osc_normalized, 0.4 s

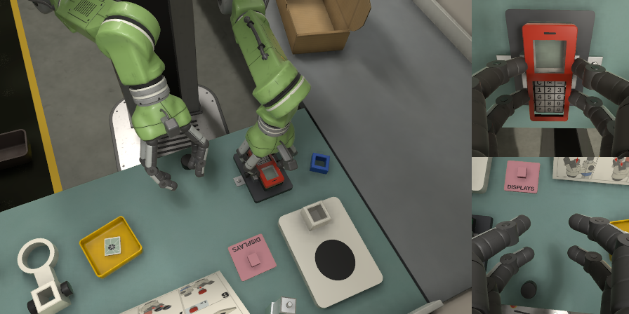R 531 -20 173, 54 13 -83, 23 -97 0, 36, tips 18 -26 147, 18 26 147, -18 26 147, -18 -26 147. L 494 166 57, 0 0 -100, 11 -99 0, 40, tips 18 27 146, 18 -29 146, -18 -29 146, -18 27 146. Base. Camera 843 -41 792, -45 18 -88, 29 96 5

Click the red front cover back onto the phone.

[0.000, 0.000, 0.000, 0.000, 0.000, 0.000, 0.43, 0.000, 0.000, 0.000, 0.000, 0.000, 0.000, 0.000, 0.000, 0.000, 0.000, 0.000, 0.000, 0.005, 0.001, -0.050, 0.000, 0.000, 0.000, 0.61, 0.000, 0.000, 0.000, 0.000, 0.000, 0.000, 0.000, 0.000, 0.000, 0.000, 0.000, 0.000, 0.000, 0.000, 0.000]
